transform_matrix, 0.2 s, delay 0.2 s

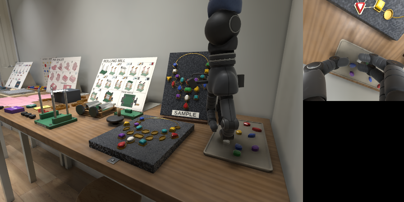R -145 -788 46, -5 -6 -100, 77 -64 0, 20, tips 0 -22 158, 15 21 160, -15 21 160. Base. Camera -388 -424 228, 84 -50 -23, -51 -86 -1
matrix: 0.638 0.768 -0.054 -0.145 0.765 -0.641 -0.061 -0.788 -0.082 -0.002 -0.997 0.046; gripper: 0.020; thumb: 0.000 -0.022 0.158; index: 0.015 0.021 0.160; middle: -0.015 0.021 0.160
base: 0.000 0.000 0.000

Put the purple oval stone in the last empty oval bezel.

matrix: 0.556 0.829 -0.062 -0.196 0.824 -0.559 -0.088 -0.846 -0.107 -0.002 -0.994 0.040; gripper: 0.021; thumb: 0.000 -0.023 0.159
